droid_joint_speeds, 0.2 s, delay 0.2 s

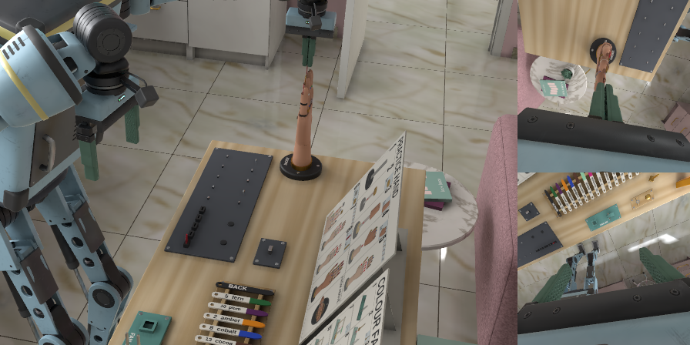R joints 125 59 -78 106 -70 115 -128, 401 -321 429, 0 0 -100, 0 -100 0, 110. L joints 103 62 -74 94 90 -105 -46, 478 401 298, -1 0 -100, -98 -21 0, 1. Torso joints 489. Base. Camera 1004 -1190 1100, -31 77 -56, 92 39 3

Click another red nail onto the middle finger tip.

[0.00, 0.00, 0.00, 0.00, 0.00, 0.00, 0.00, 0.00, -0.03, 0.00, -0.01, 0.00, -0.02, 0.03, 0.00, 1.00, 0.000, 0.000, 0.000, 0.00]
